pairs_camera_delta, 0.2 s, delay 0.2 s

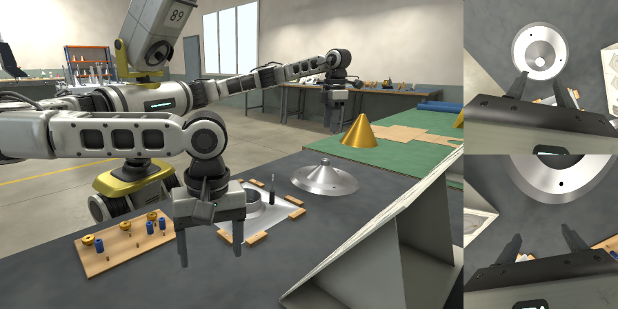R -35 167 434, 1 94 34, -97 10 -24, 80. L 330 -96 854, 1 94 33, -1 33 -94, 53. Base. Camera 1224, -1 -94 -34

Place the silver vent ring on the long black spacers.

R: position x=-16 y=+49 z=-86 rotation rx=+0.0 ry=+9.4 rz=+3.4 | L: position x=+0 y=+0 z=+0 | base forward=+0 left=+0 turn_left=+0.0
